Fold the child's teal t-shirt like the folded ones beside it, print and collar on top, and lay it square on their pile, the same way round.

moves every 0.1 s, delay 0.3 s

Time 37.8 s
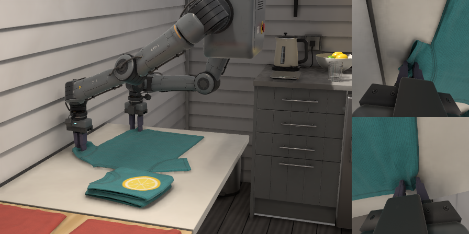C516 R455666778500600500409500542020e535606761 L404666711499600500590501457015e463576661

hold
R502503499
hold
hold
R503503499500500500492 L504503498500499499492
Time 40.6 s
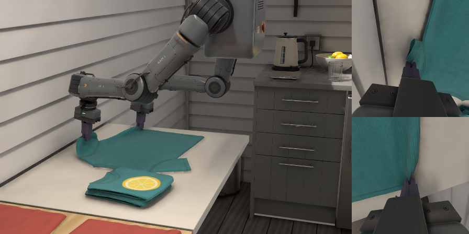C516 R459661776485599507411484542004e549610763 L411652707485599507589516458003e473591646

R505497498503500507500 L515490494503500506500
R504497498503500507500 L515491493503500506500
R505497498502500506500 L514493493503500506500e522514486
R504497497502500507500 L515494493503500506500e526515486
R505498497503500507500 L516495492503500506500e526514481
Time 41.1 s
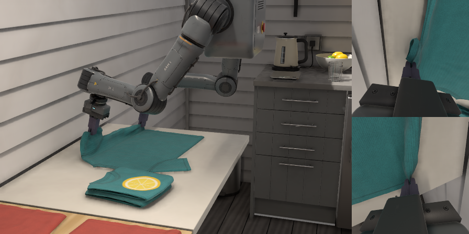C516 R461659775474596513413471540004e560608776 L418645704474596512587529460003e482598638

R505498498503500507500 L516496492503500507500e523509472
R504498497503500507500 L515497492503500507500
R504499497503499507500 L515497492503500507500
R505499498503499507500 L515498493503500507500
R504498498503500507500 L516500494503500507500
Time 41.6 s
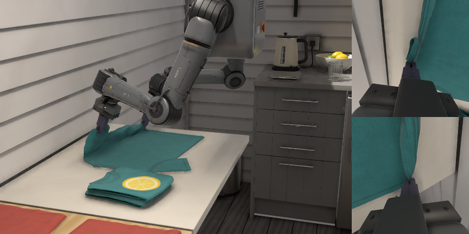C516 R464658774463591518418459539004e568601794 L427642700463591517583541462003e494604625

R504499498503500507500 L516501493504501507500
R504500497503500507500 L515502492504501507500
R504500498503500507500 L515503493504500506500
R504501498503500507500 L515505495504500506500
R504502499503500507500 L514506495504500507500
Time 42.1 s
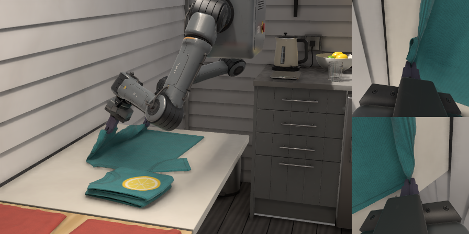C516 R467657772451584522423446535004e566590810 L436642696451584522576554464003e490595600

R504503499503500507500e483490508 L513508493504500507500
R504503499503501507500e482494504 L512510493503500507500
R504503499504501507500e484499499 L512511494503500507500
R504503499504500507500e486503496 L511512494503499507500
R503503499503500507500e489505494 L510513494504499507500
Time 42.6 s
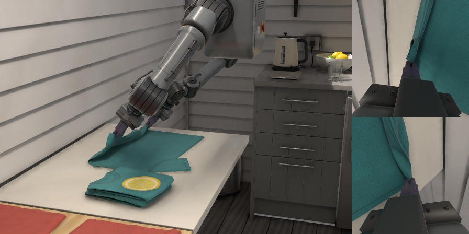C516 R469658771441576527431435532004e558583816 L444646693442576528569564467003e478580591

R502503500503500507500 L509514496504500507500
R502503499504500507500 L508514497503500508500
R502504499504501507500 L507515497503499508500
R502505499503501507500 L506515497504499507500
R501504499503500507500 L504514497503499506500
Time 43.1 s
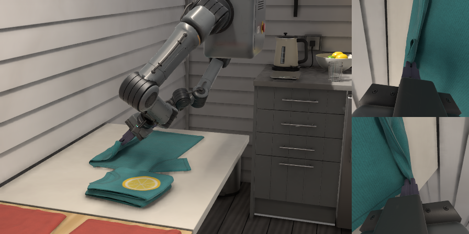C516 R471660771432566531440425528004e553586812 L449653690433567532560575471003e475582597

R500502500502500505500 L502509499502500504500
Re496501498 L501503500501500502500
hold
hold
hold
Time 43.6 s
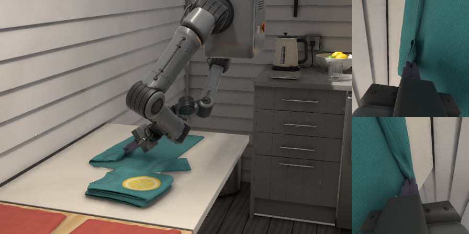C516 R472662770426557534448418524004e552590808 L452659689426558535552582476003e479588601

hold
hold
hold
hold
hold
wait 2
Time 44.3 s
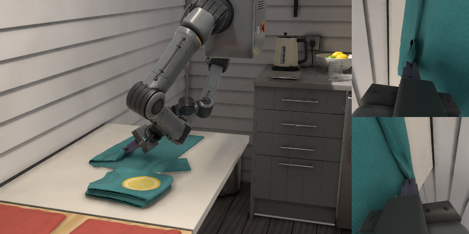C516 R471662770426557534448418525004e552590808 L452659688426557534552582476003e479588601

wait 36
R503499499 L502501499
R506498497 L504502498
R508498496 L505502498
R507498496 L505502498e499501502
hold
R500499500
hold
hold
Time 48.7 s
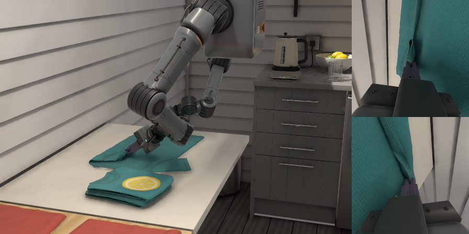C516 R475661769426557534448418525004e553590808 L454660687426557534552582476003e479588601

hold
hold
R500500500500500500518 L500500500500500500519
hold
L500500500
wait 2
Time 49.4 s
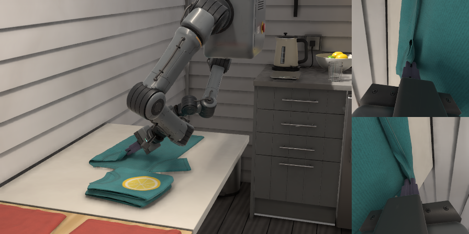C516 R474661769426558534448418525010e553590808 L454660688426558534552582476003e479588601

hold
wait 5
R504500499 L504500498
R508500497e508504497 L508500496e509504495
R510500495e511505495 L511499495e513505493
R510500495e511505495 L511499494e512504493
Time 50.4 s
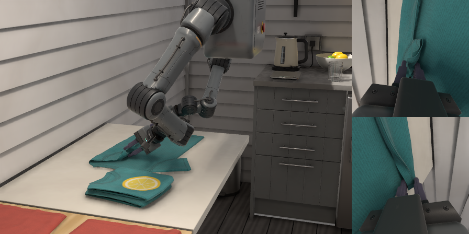C516 R475660769426557534448418525022e553591808 L454660687426557534552582476022e480589601

R509499495e510505495 L509499495e511504494
R509499495e510505496 L510499495e511504494
R510498495500500499500e511504496 L511498495500500499500e510503494
R511498495500500498500e511503497 L512498495499500498500e510502493
R512498495499500498500e511502498 L511498495499500498500e510502493
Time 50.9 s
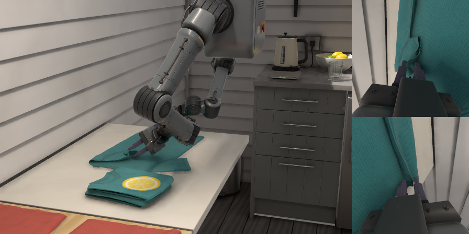C516 R480660766426557534448418525022e559593805 L459659685426557534552582476022e486591598

R512496495498500497500e512502499 L511497495499500498500e510501492
R513495494498500496500e515502498 L512496494498500497500e512500490
R514494494498500496500e518502496 L513495493498500495500e514500488
R516492492498500495500e519502496 L513492494497500494500e514499487
R517489492497500493500e519501496 L513490494497500493500e514498488
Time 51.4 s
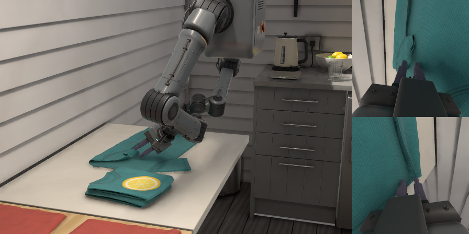C516 R486659764428561533444421526022e566594804 L466658682428561533555579474022e492592593

R517487492496500491500e519501496 L513488494496500492500e512497488
R517487492496500491500e518502494 L512487494496500492500e507497491
R511491495497500495500e511502495 L508491496498500495500
R503497498e504501498 L503497499499500498500
Re500500499
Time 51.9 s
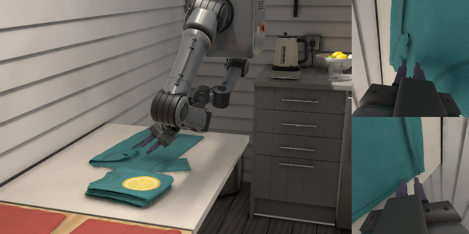C516 R495653759437572529434431530022e576595802 L473653679437572529565570469022e498590587

hold
hold
hold
R492500504498500495478e499498502 L492500504498500495478
R484499507496500491500e498495506 L484500507496500490500
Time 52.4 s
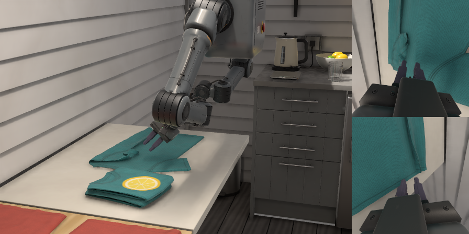C516 R497651759439574528433433532022e577595802 L475651678439574528567567468022e498590587

R482498508496500491500e497493510 L481498508496500491500e489487492
R486498505496500492500e501493509 L486498506497500492500e503493490
R491499504496500493500e512496502 L492500505497500492500e515499489
R490499502496500493500e522504489 L491499506497501493500e526509494
R489499504497499494500 L490498505497501494500e537518502
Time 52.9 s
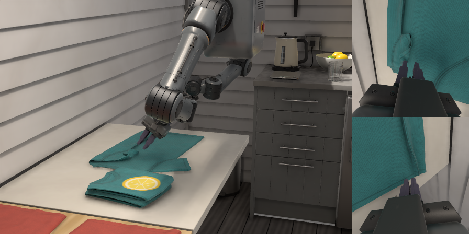C516 R490651761449583524425444535000e576593804 L468651681449583524575556465004e495586584

R490499504497499494500 L490499504497501494500e546527514
R493500505497500494500 L490501502497500494500e553532527
R490501507497500493500 L488501501496500493500e558536544
R487501509497500492500 L485501502496500492500e555536563
R486501508497500492500 L483501503496500492500e543529571
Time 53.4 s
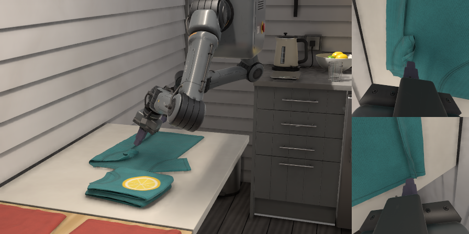C516 R485651763460590518419456538000e589600789 L463651684460590519581544462000e516597589

R484502509496500490500 L481503504495500490500e528521576
R481504510494500487500 L478504507493500488500
R480504509494500487500e456511466 L477504509493500487500
R481504507495500489500e460506480 L478503509494500488500
R487506506496500491500e467502491 L485505507495500490500
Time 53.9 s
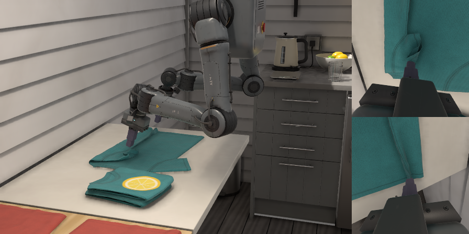C516 R478653768479597510412476541000e578610762 L454653686478597510588524459000e536611628

R492507504496500492500 L490507505496500492500
R494507503497501494500 L492508503496500493500
R494507503498500495500 L493508503497500494500
R495507503499500496500 L495509502498500495500
R497507501499500497500 L497509501498500496500
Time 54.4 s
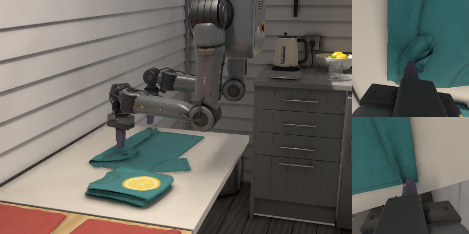C516 R470656771495600502409495542000e562612755 L446656689497600501591504458000e524611646

R499508500 L498509500498500497500
R500507500 L499509500
R500507500 L500509500
R500507500 L501508500500500499500
R500506500 L500508500
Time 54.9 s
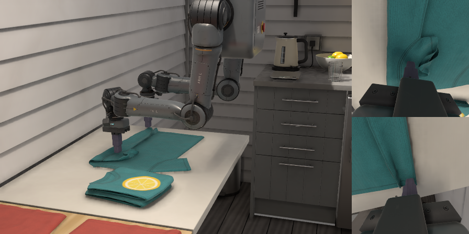C516 R469660772500600500409500542000e558611755 L444661690504600498590496458000e519610648

R500506500 L499508501
R500505500 L500506500
hold
L500502500
hold
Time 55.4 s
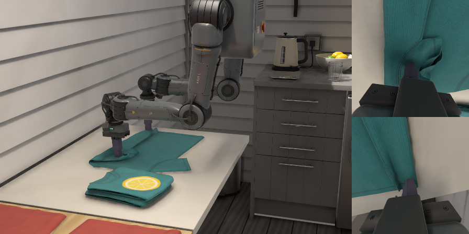C516 R469663772500600500409500542000e558611755 L444665690505600498590495458000e518610647

hold
R506500497 L505502498500500500540
R511500495 L509501496500500500540
R514500494 L512502494500500500540
R514500494 L512501495500500500540
R513500494 L510501495500500500540
R513500494 L510501496500500499540
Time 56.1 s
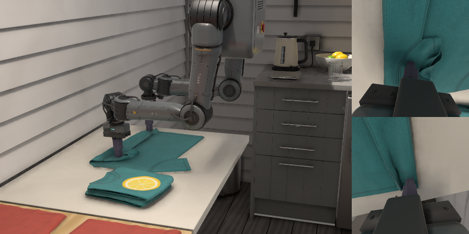C516 R472663770500600500409500542000e562612754 L446665689504600498590495458005e521611646

R514500494 L510501495500500499540
R513500494 L510501495500500500539
R513500493 L511501495
R512500494 L510501496
R508500497 L506502497499500499500
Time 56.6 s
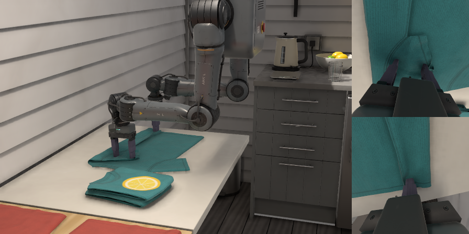C516 R479663767500600500409500542000e570612753 L452665686504600498590495458076e527611644

hold
L502501499
hold
hold
R500495500e500496500 L501497499e500495500
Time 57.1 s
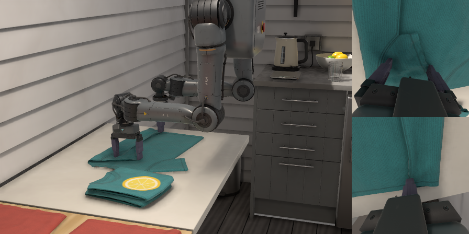C516 R483663765500600500409500542000e573611752 L454665685504600498590496458094e529611643

R500487500e500487500 L501489499e500487500
R500480500e500480501 L501480500e500480501
R500475500e500478501 L500475501e501478503
R500474500e500479500 L500474501e501479503
R500478500e500480500 L500478500e501480501
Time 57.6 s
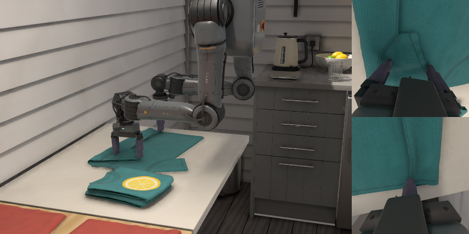C516 R483659765500600500409500542000e573607752 L455661685505600498590495458094e529607643

R500481500e500480500 L500480499e500480500
R500482500e500480500 L500482499e500480499
R500488500e500481499 L500488500e499481497
Re500490499
hold
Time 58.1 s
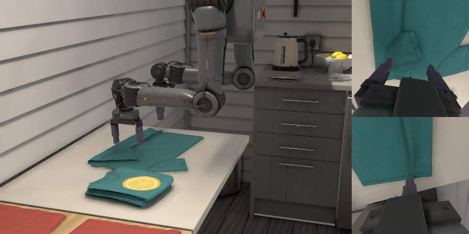C516 R483646765500600500409500542000e573595752 L455648685505600498590495458094e530595644

hold
hold
hold
R506499497500500500540 L507499497500500500460
R512499494500500500540 L515498493500500501460
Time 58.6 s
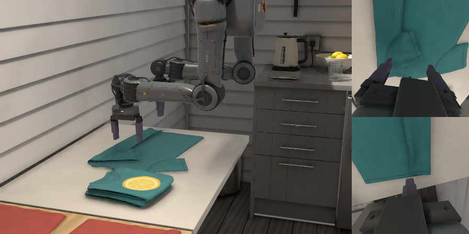C516 R483645765500600500409500542000e573593752 L455646685505600498590495458094e529593643

R517500492500501500540 L521500490500500501460
R518502491500501500540 L523502488
R519504490500500500540 L525503488501500500500
R522506489500500500531 L527504487501501500460
R524507488 L529506485500501501472
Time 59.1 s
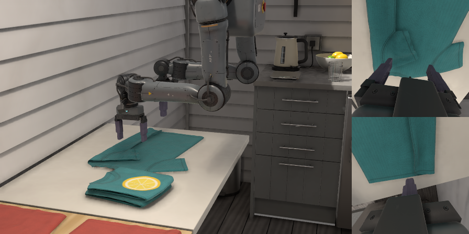C516 R489644762500600500410500543005e580592752 L462646682504600498590496458093e538593639

R525508487 L530507485
R525509487 L531508485
R525510488 L531509485501500501500
R525511488499501500500 L531510485
R525512487 L531511484
